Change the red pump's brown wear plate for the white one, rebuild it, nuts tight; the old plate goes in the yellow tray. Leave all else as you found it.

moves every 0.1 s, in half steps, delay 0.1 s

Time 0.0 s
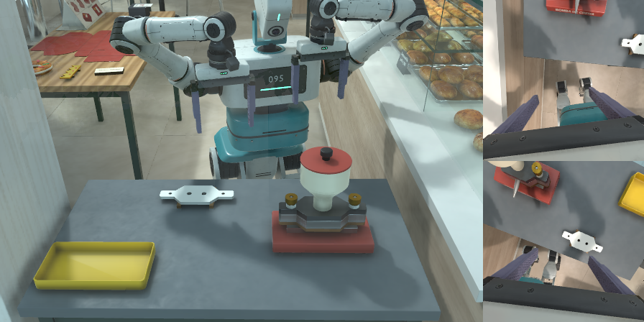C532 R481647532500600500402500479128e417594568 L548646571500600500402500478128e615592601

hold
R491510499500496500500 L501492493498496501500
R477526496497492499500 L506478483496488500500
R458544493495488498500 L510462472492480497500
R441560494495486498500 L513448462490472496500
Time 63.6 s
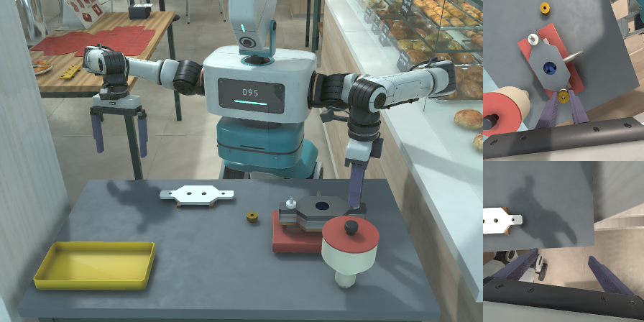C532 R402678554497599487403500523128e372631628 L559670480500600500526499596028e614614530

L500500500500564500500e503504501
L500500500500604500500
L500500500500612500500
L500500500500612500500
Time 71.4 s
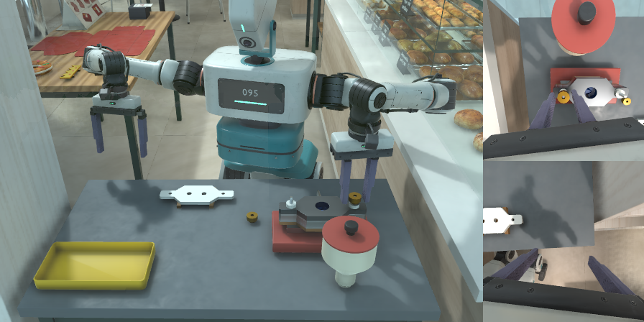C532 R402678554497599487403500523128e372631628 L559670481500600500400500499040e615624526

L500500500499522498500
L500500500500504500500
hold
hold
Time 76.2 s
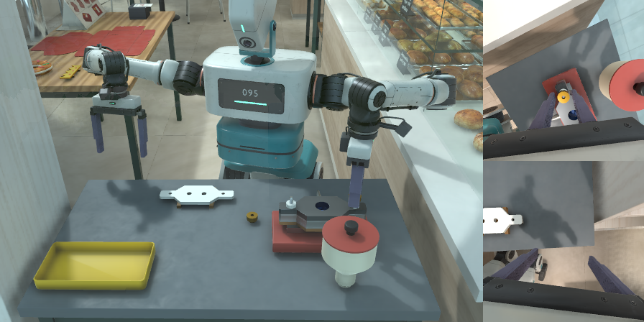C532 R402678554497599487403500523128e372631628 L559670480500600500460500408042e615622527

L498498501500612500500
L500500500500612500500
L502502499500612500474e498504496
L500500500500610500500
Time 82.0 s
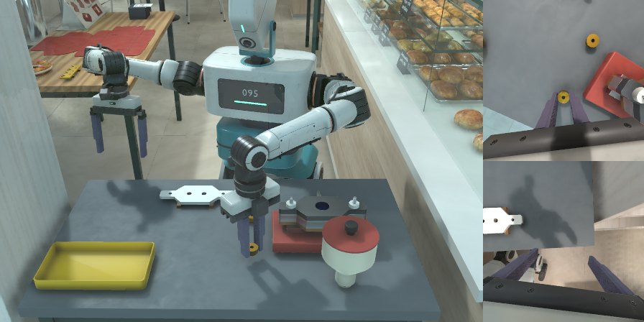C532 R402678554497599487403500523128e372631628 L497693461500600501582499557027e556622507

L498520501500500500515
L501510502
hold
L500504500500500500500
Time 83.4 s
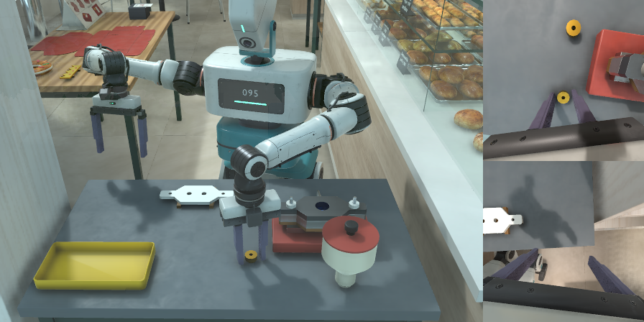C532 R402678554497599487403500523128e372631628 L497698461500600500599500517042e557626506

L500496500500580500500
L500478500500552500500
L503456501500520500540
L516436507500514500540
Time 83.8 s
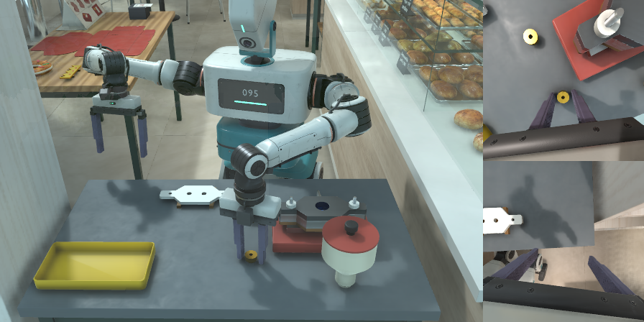C532 R402678554497599487403500523128e372631628 L497696461500600500593500464042e557626505

L533428512500524500540e534460510
L544434517500530500540e548462511
L549444519500534500524e552470511
L549450521502536499500
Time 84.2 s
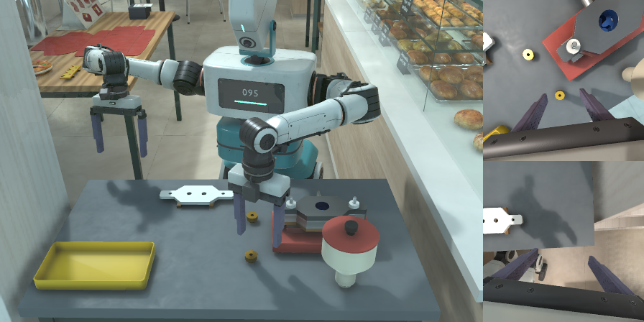C532 R402678554497599487403500523128e372631628 L503682464500600499586500449082e564619507

L549450521502536499500
L549450521502536499500
L551452520502534499500
L549458521502534499500
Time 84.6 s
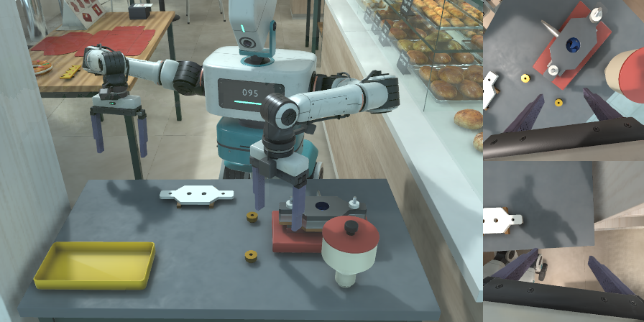C532 R402678554497599487403500523128e372631628 L514671468500600500569500427100e575614510

L549464521500536500500
L549474521500536500500
L551484520502536499500
L551490518502536499500
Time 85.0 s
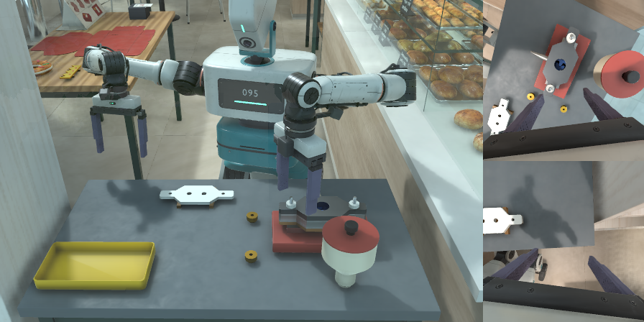C532 R402678554497599487403500523128e372631628 L526662473500600500544500410100e588613514

L549490519500534500500
L549490521500534500500
L549492521501534497500
L546494518501534497500
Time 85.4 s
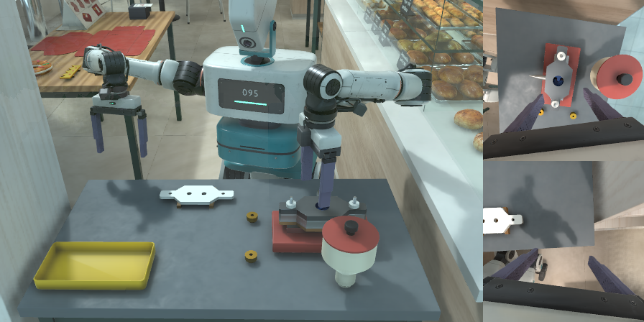C532 R402678554497599487403500523128e372631628 L536661477499600500521500402100e596615517

L541498516502530499500
L531510511500522500500
L520522507500514500500e522508511
L510524504
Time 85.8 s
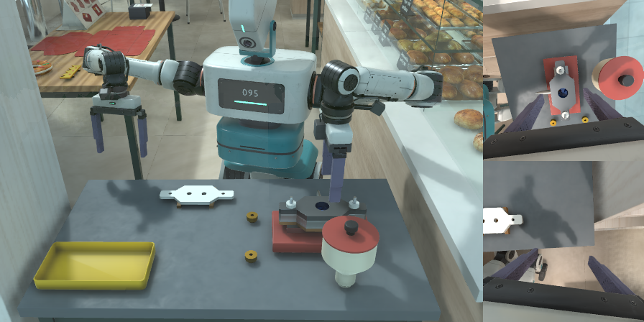C532 R402678554497599487403500523128e372631628 L544661480500600500499500400100e604617520

L503518503
L500510500
L499504498
hold
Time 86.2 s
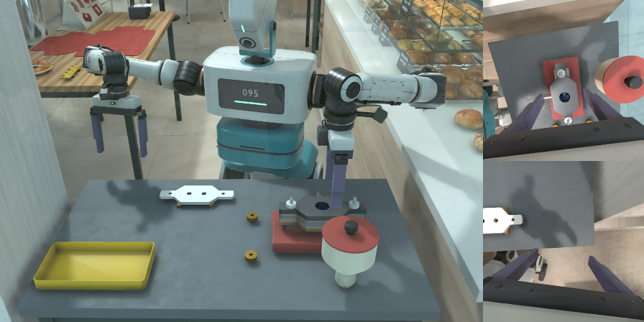C532 R402678554497599487403500523128e372631628 L546665481500600500497500400100e606618521

hold
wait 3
L500526500
L498554501
L501570502
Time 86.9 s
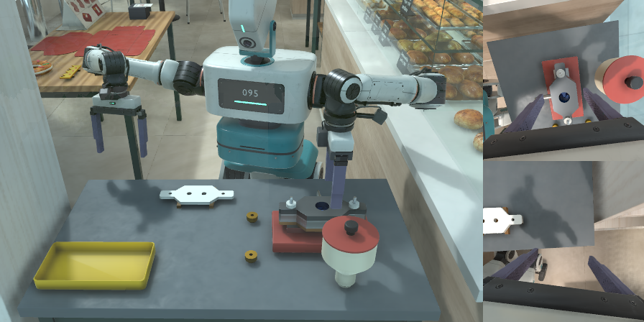C532 R402678554497599487403500523128e372631628 L546668481500600500497500400100e606621521

L500572500
L500554500
L500532500
L500514500
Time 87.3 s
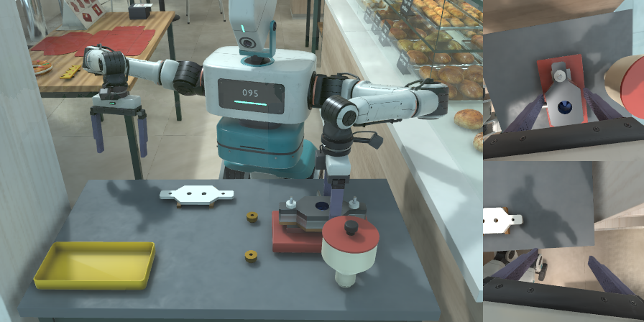C532 R402678554497599487403500523128e372631628 L546681481500600500497500400100e608625521

hold
hold
L500500500500502500467
hold
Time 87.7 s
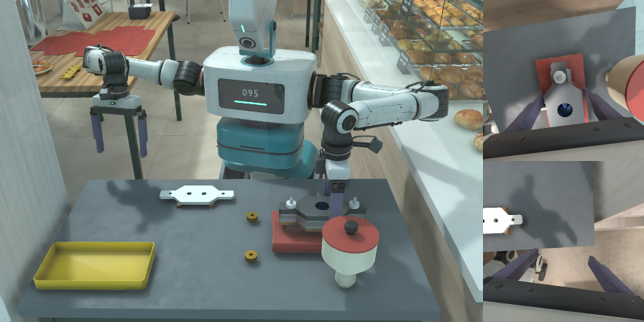C532 R402678554497599487403500523128e372631628 L546683481500600500497500400100e608626521

L500502500
hold
hold
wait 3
L500484500
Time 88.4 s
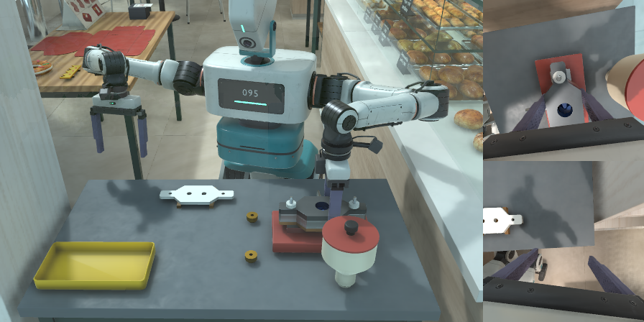C532 R402678554497599487403500523128e372631628 L546683481500600500496500400080e608626520

L500466500
L500444500e493474503
L498434501
L498428501
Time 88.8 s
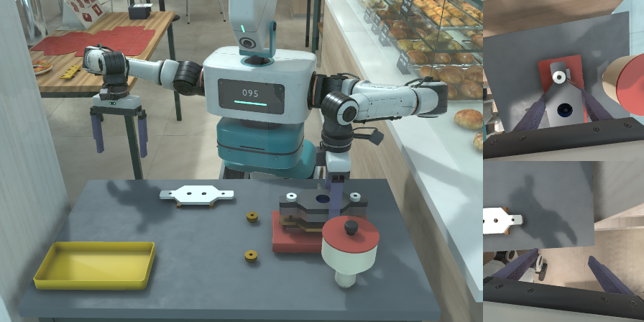C532 R402678554497599487403500523128e372631628 L546676481501600500496500400080e607623521

L500434500
L500450500
L500470500
L498484501
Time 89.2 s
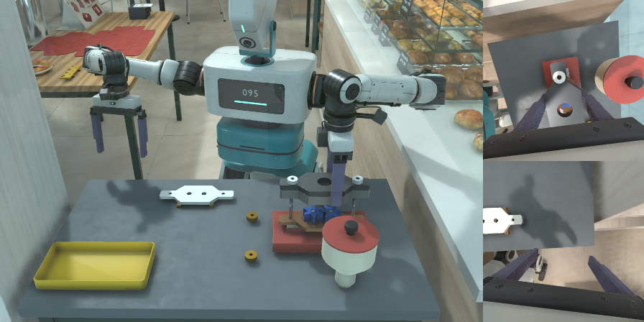C532 R402678554497599487403500523128e372631628 L546664481501600500496500400080e605618521

hold
hold
L492488523
L483486548
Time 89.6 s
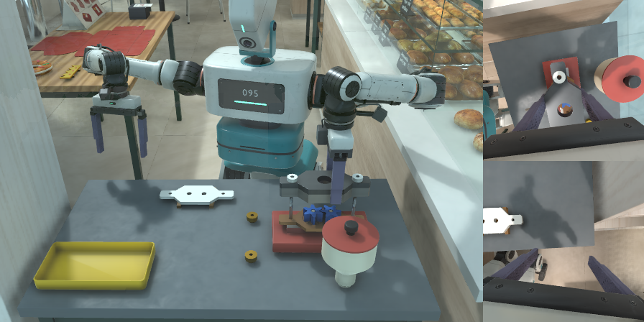C532 R402678554497599487403500523128e372631628 L546664481501600500496500400080e605618521

L475508571
L473540582501500502500e520508511
L472560585e519512510
L472562585e512514504
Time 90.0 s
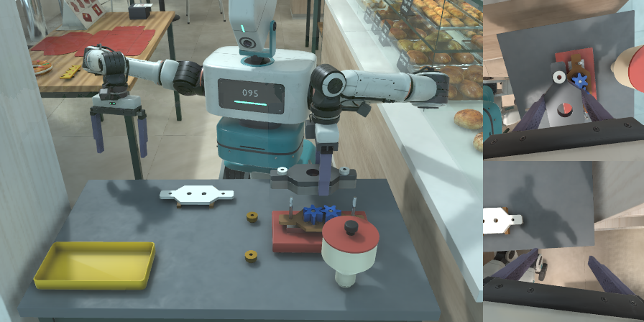C532 R402678554497599487403500523128e372631628 L539671499501600499496499400080e609619523

L472564585e506514498
L473566582e500512494
L474564575e492510490
L477558565e487510488
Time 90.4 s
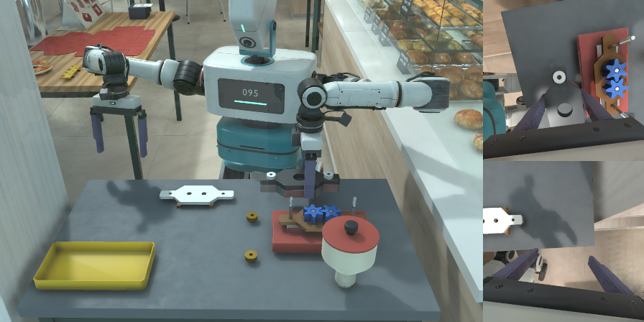C532 R402678554497599487403500523128e372631628 L534684514501600499496499400080e609621522

L484548545e489510489
L492538523e494512491
L497528508e500510496
L499522503501500502520e502508499
